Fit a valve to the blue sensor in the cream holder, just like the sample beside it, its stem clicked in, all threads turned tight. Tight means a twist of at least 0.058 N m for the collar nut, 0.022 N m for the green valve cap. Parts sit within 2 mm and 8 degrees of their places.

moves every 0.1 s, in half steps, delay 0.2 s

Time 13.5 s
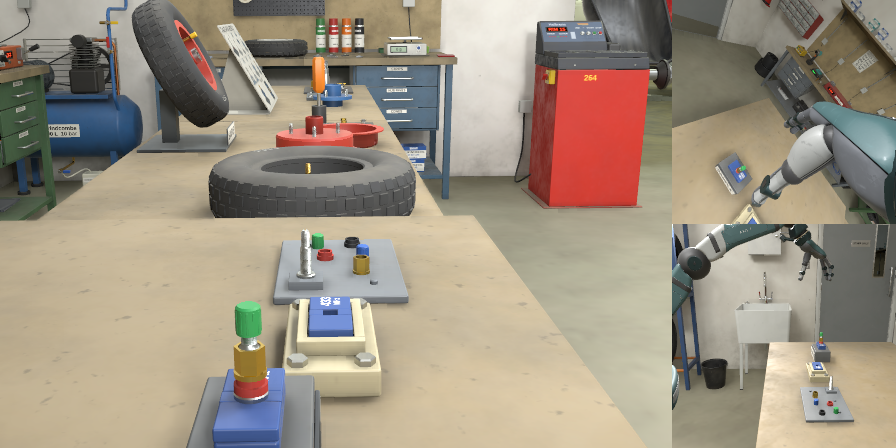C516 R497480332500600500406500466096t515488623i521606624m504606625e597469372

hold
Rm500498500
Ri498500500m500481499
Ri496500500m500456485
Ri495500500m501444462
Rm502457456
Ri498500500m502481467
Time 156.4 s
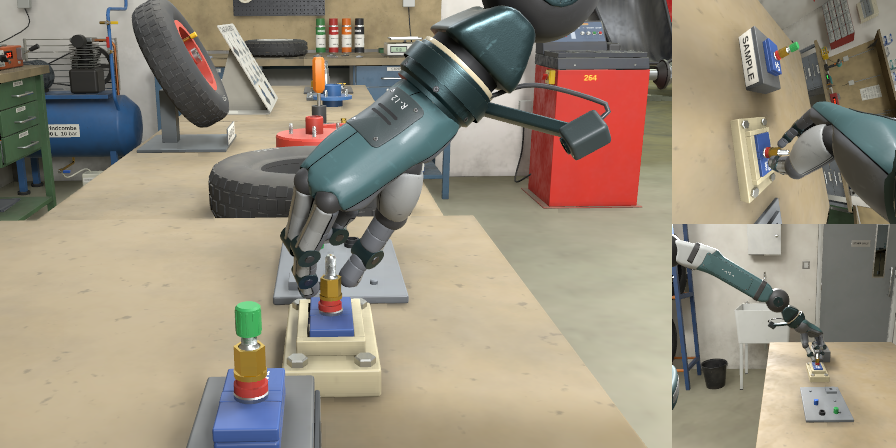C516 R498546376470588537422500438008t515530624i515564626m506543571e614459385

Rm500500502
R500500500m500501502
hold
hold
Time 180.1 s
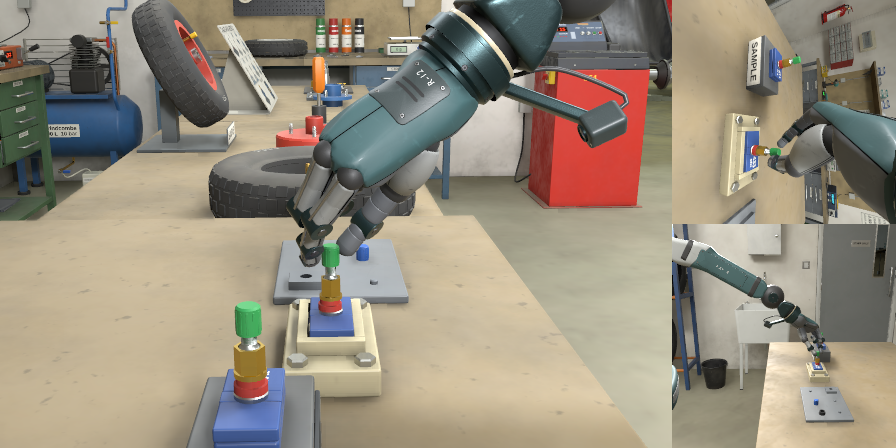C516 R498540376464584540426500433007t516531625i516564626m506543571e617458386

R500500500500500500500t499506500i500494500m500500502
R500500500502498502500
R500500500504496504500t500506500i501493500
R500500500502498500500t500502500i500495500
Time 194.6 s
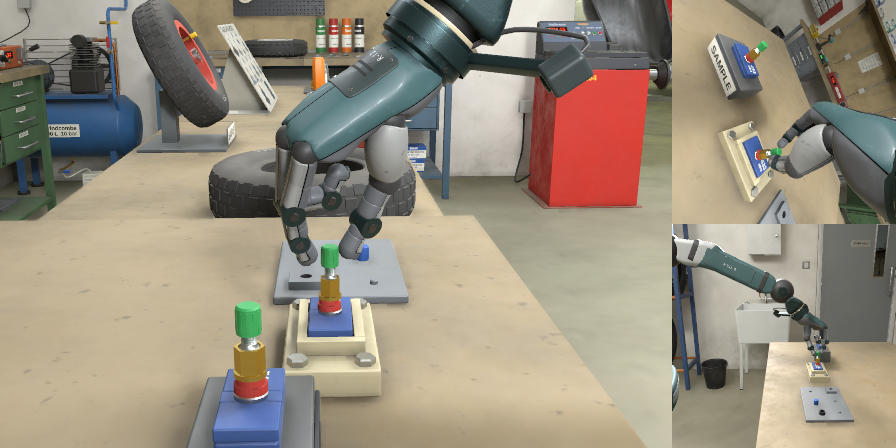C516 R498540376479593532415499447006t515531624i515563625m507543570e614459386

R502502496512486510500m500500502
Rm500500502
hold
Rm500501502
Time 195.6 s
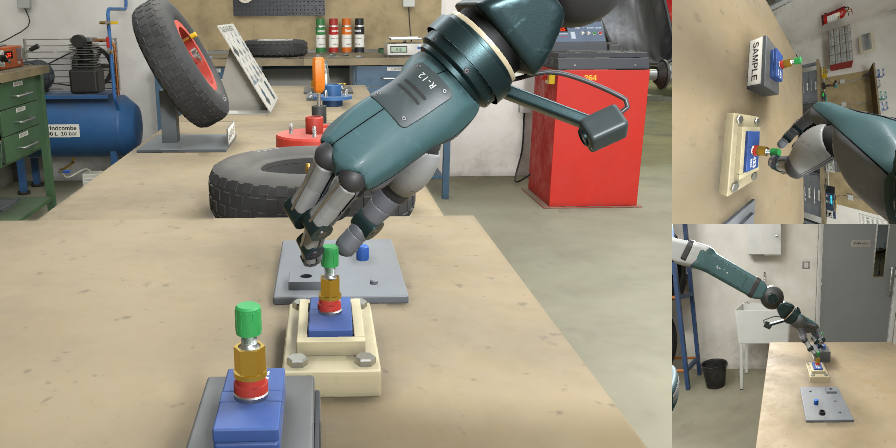C516 R498540375462583540427500432004t515533624i516560625m507544574e617458386

R496502502486516488500t500503500i500496500
R494502504476528482500t500499500i499500500
R492502506458552474500t500503499i500497499m500500499
R492500510440576470500t501508497i501493497m500500497
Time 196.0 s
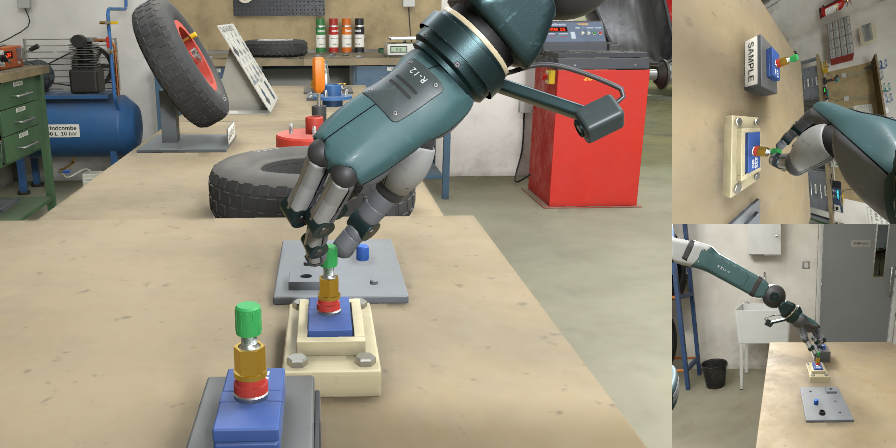C516 R498540376473589536420499440002t515534624i516558626m507544574e615459386

R492500512432590476500t501510497i502491497
R496500514430596488500m500500497
R502504514428596500500t501509497i501491497m500500497
R506506514430590512500m500500497
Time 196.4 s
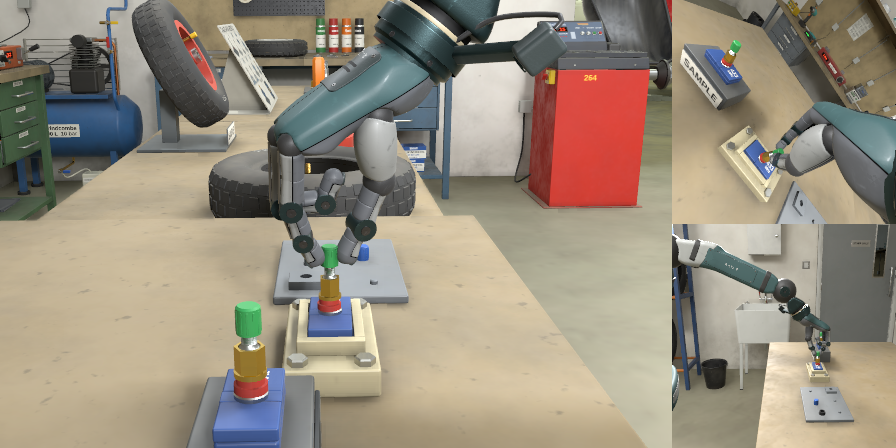C516 R498541376499600497400499498000t515535624i517557625m507544571e611460387

R508506512436576520500m500500497
R508508510446560524500t502509498m500500497
R506506506466534518500
Rm500500497
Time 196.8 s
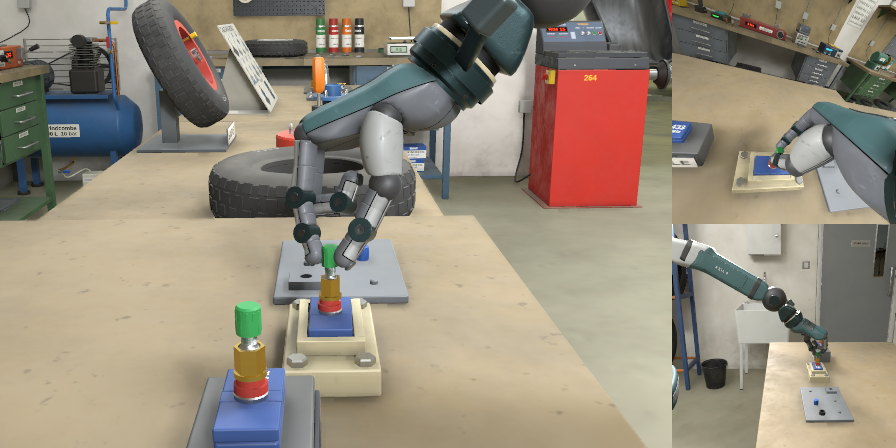C516 R498541377475588459414500552000t515535623i516557625m507544568e617458388

hold
Rm500500497
Rt501507498i501493498
R500502500504496498500t500502499i500498499m500500501
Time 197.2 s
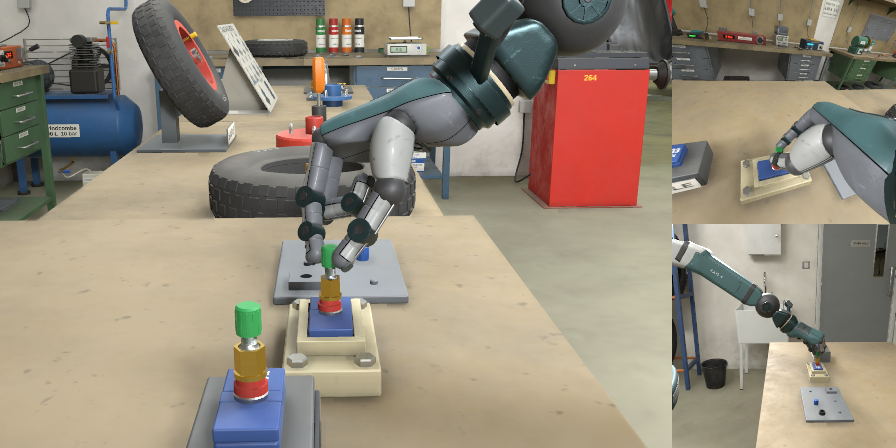C516 R498541377469584456418500557000t516535624i516557625m507544565e618458388

R500500500508494494500t500499500i500501500
R498498498512488492500t500497500i500503500
R496496496520480490500t500497500i500503500
R494494492540456484500
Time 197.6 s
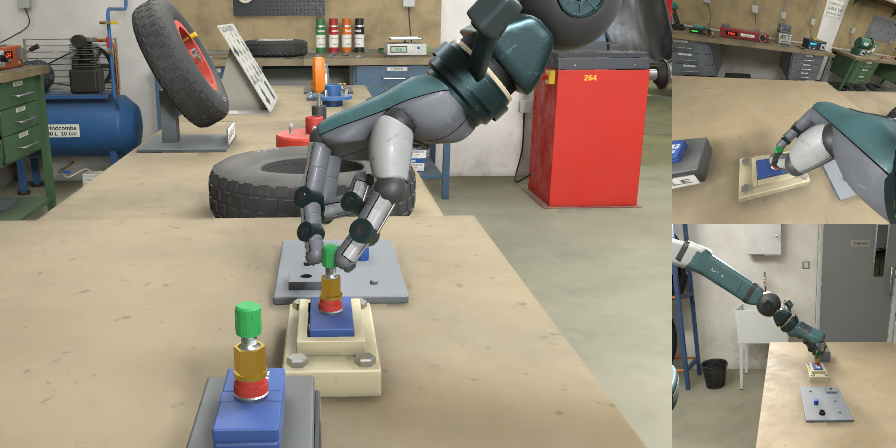C516 R498541377474587458415500553003t516534624i516559625m507544566e617458388

R492492490560430480500
R492494488570412484500t500499500i500502500m500499503
R496496486570408494500m500499505
R502496486568406508500i499502500
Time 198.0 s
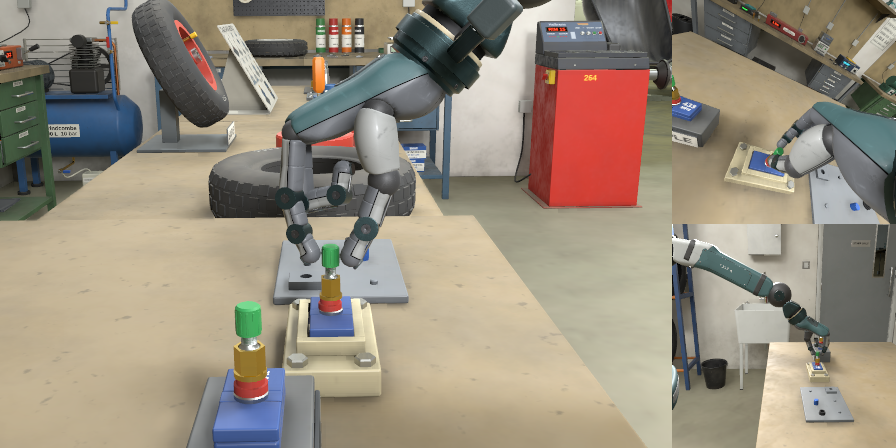C516 R498541377498599489401499510006t516532624i516561625m507544566e611460387

R508498486568408520500m499500505
R510500490564418530500m499500502
R510502492554434532500m500500502
R506504494534460522500m500501502
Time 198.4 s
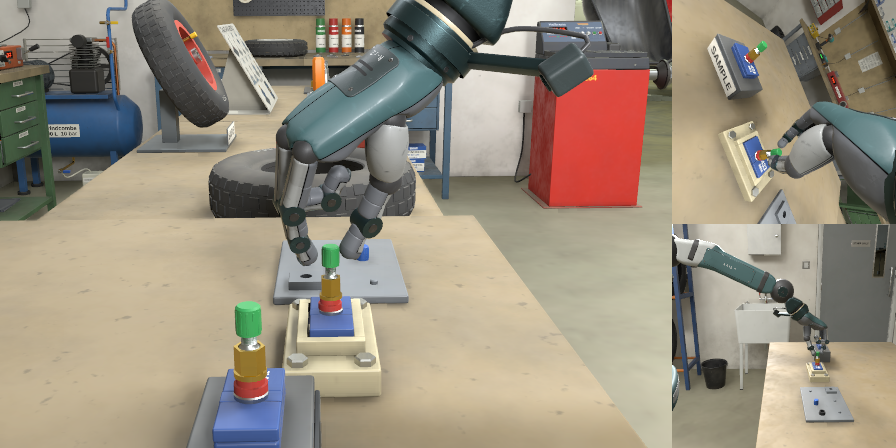C516 R498540376479593531415499447007t516531624i515563625m506543572e614459386

hold
hold
hold
R502500500502498502500t499504500i500496500
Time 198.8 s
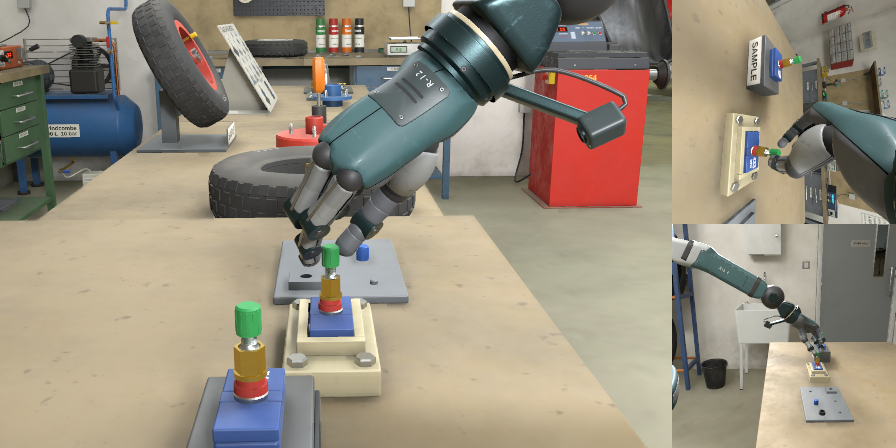C516 R498540376464584540426500433007t516531624i515563625m506544574e617458386

R502500500504496504500
R500500500502498502500t500504500
R498500500496506496500t500504500i500496500
R496502502486516488500t500504500i500496500
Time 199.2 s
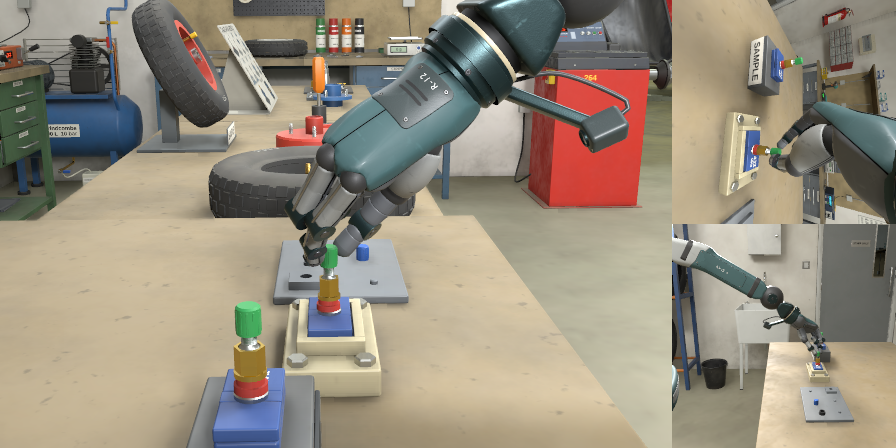C516 R498540376462583541427500432003t515534624i516560625m506544574e617458386

R496500504476528482500t501500500i500499500
R492502506456552474500t501504499i501496499m500500499
R490502510440576470500t501508497i501493497m500500497
R492502512432590476500t501510496i501491496
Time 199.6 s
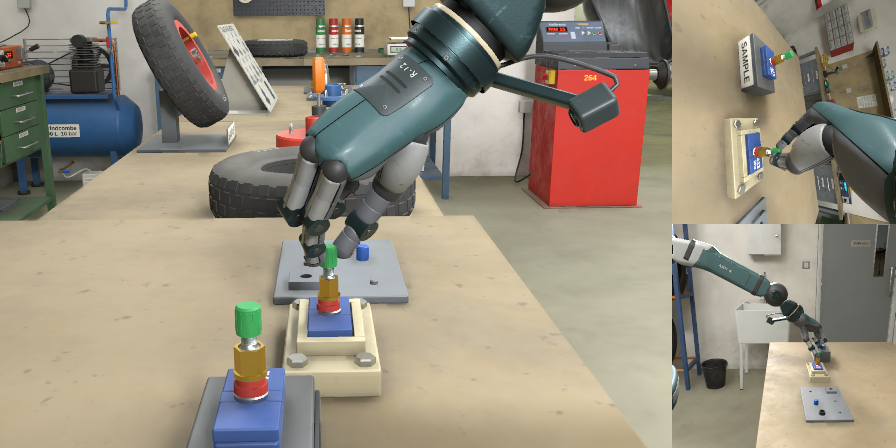C516 R498540376481593530414499449001t515535625i516559626m506544574e613459386

R496502514430596488500i501492497m500500497
R502504514430594500500t502511497i502491497m500500497
R506506514430590512500m500500497
R508508512434578520500m500500497
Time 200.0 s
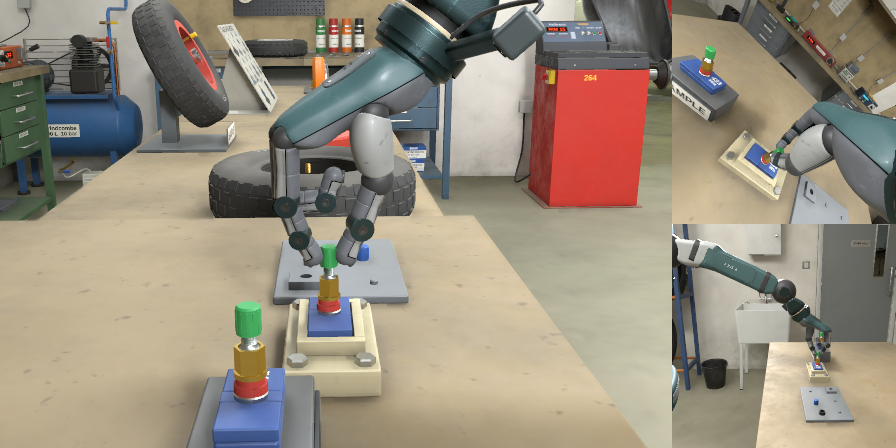C516 R498541376497599485401499515000t515536623i516558625m506544570e612460387

R508508510444560524500
R506506506468534516500t501509497m500500497
R504504504488512508500
R500502500498502502500
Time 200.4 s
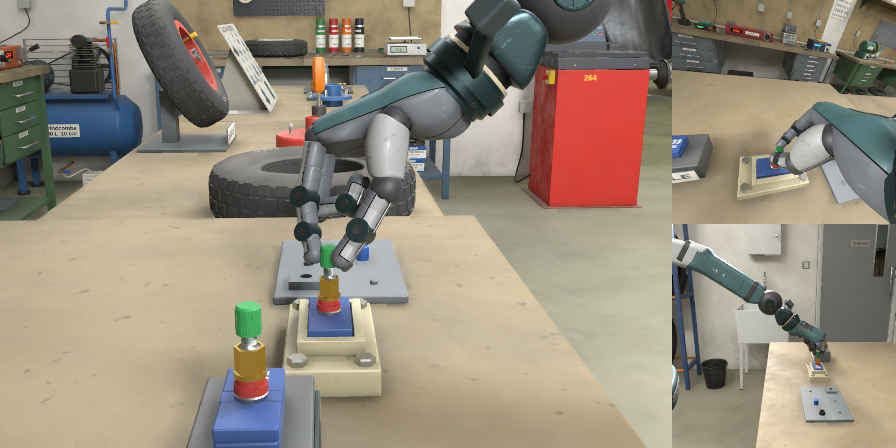C516 R498541377471585456417500556000t516537624i517558625m506544567e618458388

R500502500m500500497
Rt500507498i500493498m500500498
R500500500504496498500t500502499i500498499m500500499
R498500500508492496500t500499500i500501500m500500502
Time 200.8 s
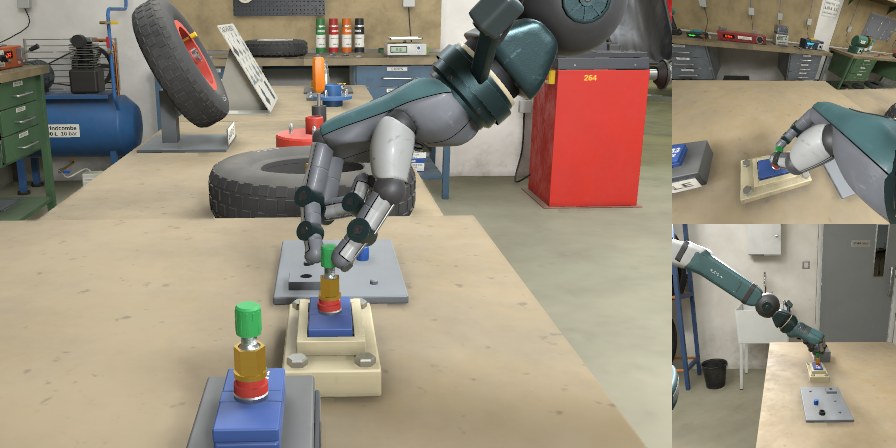C516 R498541377470584455418500557000t516536624i517558625m506544564e618458388

R498500498512488492500t500497500i500503500
R496496496520480490500i500503500
R494494492540456484500
R490492490560430480500t500498500m500500502
